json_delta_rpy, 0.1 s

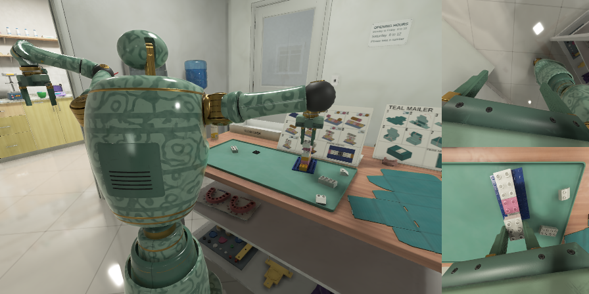R 277 -620 139, 0 0 -100, -42 -91 0, 30. L 252 580 335, 0 0 -100, 0 -100 0, 110. Base. Camera -642 -295 453, 94 7 -34, 7 -100 -2

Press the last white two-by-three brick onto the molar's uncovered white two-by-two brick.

{"right": {"grip": 0.18}}
